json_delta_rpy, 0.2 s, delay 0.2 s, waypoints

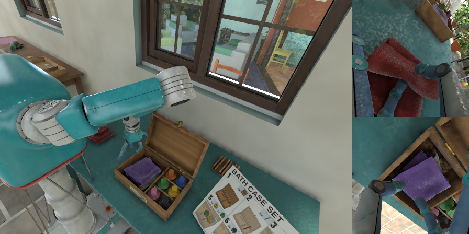R 290 -256 171, 0 0 -100, 3 -100 0, 27, tips 0 -20 123, 96 0 108, 0 20 123, -92 0 112. L 322 109 44, 0 -91 -42, 0 -42 91, 21, tips 0 18 123, 88 0 115, 0 -16 121, -88 0 115. Base. Camera -80 -699 811, 67 42 -61, 59 -80 10

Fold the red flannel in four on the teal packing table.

{"right": {"position": {"x": -0.1, "y": -0.5, "z": 0.0}, "grip": 0.22, "thumb": {"thumb_x": 0.0, "thumb_y": -0.7, "thumb_z": 0.1}, "index": {"index_x": -1.0, "index_y": 0.0, "index_z": 1.1}, "middle": {"middle_x": 0.0, "middle_y": -0.1, "middle_z": 0.0}, "ring": {"ring_x": -3.9, "ring_y": 0.0, "ring_z": -3.9}}, "left": {"position": {"x": 0.4, "y": 0.1, "z": 0.2}, "rotation": {"roll": 0.4, "pitch": -0.1, "yaw": 0.0}, "grip": 0.39, "thumb": {"thumb_x": 0.0, "thumb_y": 10.8, "thumb_z": 0.3}, "index": {"index_x": 6.6, "index_y": 0.0, "index_z": -5.8}, "middle": {"middle_x": 0.0, "middle_y": -17.1, "middle_z": 2.1}, "ring": {"ring_x": -8.5, "ring_y": 0.0, "ring_z": -7.3}}, "base": {"forward": -0.3, "left": -0.1, "turn_left": 0.1}}
